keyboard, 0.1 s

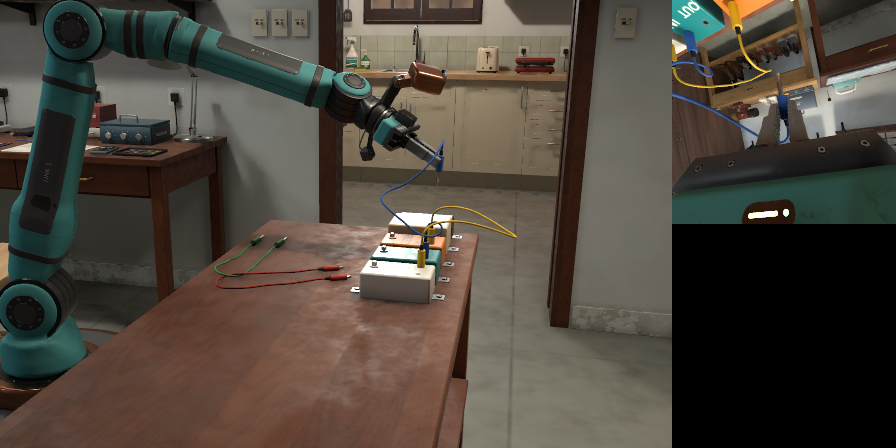R 198 242 1377, 78 51 -38, 44 0 90, 13. Camera 452, 0 26 96, 100 0 0

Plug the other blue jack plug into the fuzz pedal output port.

> a2 f16 w1 l1 x12
